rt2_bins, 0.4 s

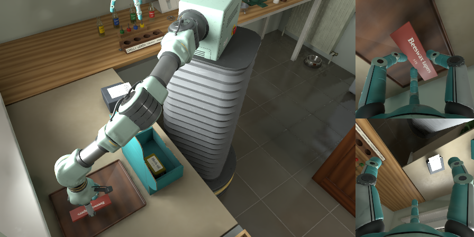R 382 35 412, 0 0 -100, 0 100 0, 142, tips 0 -82 147, 71 41 147, -71 41 147. L 157 756 62, -1 -1 -100, -81 58 0, 41, tips 0 36 147, 21 -14 145, -20 -14 144. Base. Camera -277 997 989, 26 -61 -75, -91 -42 2

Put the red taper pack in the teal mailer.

0 128 128 128 128 128 128 0 128 128 128 128 128 128 128 128 128 163 77 182 123 128 96 209 128 128 128 128 128 128 128 128 128 128 128 128
